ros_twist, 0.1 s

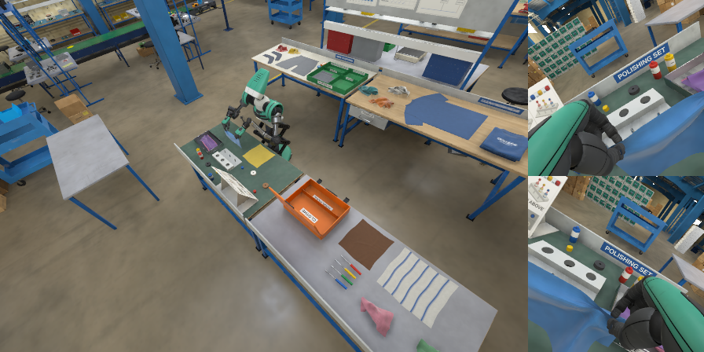R 498 -85 182, 21 18 -96, 97 4 22, 0, tips 16 46 122, 16 62 124, 6 45 62, -10 43 56, -22 42 51. L 501 111 186, 21 -18 -96, -97 3 -22, 0, tips 16 -44 122, 16 -58 124, 7 -45 62, -10 -43 56, -22 -42 51. Base. Camera 1277 1692 1656, -34 -53 -78, -75 65 -12

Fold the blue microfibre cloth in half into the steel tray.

right_twist: {linear: {x: 0.000, y: 0.000, z: 0.000}, angular: {x: 0.00, y: 0.00, z: 0.00}}
right_gripper: {position: 0.000}
right_thumb: {thumb_x: 0.000, thumb_y: 0.000, thumb_z: 0.000}
right_index: {index_x: 0.000, index_y: 0.000, index_z: 0.000}
right_middle: {middle_x: 0.000, middle_y: 0.000, middle_z: 0.000}
right_ring: {ring_x: 0.000, ring_y: 0.000, ring_z: 0.000}
right_little: {little_x: 0.000, little_y: 0.000, little_z: 0.000}
left_twist: {linear: {x: 0.000, y: 0.000, z: 0.000}, angular: {x: 0.00, y: 0.00, z: 0.00}}
left_gripper: {position: 0.000}
left_thumb: {thumb_x: 0.000, thumb_y: 0.000, thumb_z: 0.000}
left_index: {index_x: 0.000, index_y: 0.000, index_z: 0.000}
left_middle: {middle_x: 0.000, middle_y: 0.000, middle_z: 0.000}
left_ring: {ring_x: 0.000, ring_y: 0.000, ring_z: 0.000}
left_little: {little_x: 0.000, little_y: 0.000, little_z: 0.000}
cmd_vel: {linear: {x: 0.000, y: 0.000}, angular: {z: 0.00}}
